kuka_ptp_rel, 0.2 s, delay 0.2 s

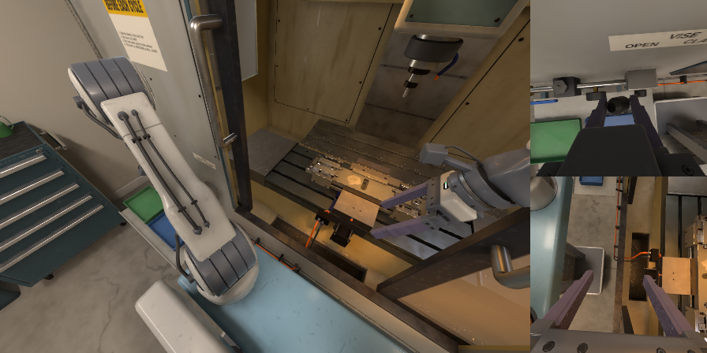R joints -8 -8 126 27 64 87, 533 -49 267, -3 41 -91, 100 -2 -4, 80. L joints 77 41 98 29 44 -99, 464 621 62, 34 -5 -94, 0 -100 6, 36. Torso joints 840. Camera 226 46 603, 57 40 -72, 57 -82 0

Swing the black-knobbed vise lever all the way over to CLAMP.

R: PTP_REL {A1 0.10, A2 -0.03, A3 0.04, A4 0.02, A5 0.03, A6 -0.11}
L: PTP_REL {A1 -0.21, A2 -2.15, A3 3.30, A4 1.18, A5 -1.86, A6 -1.37}
L: GRIP(29.7)
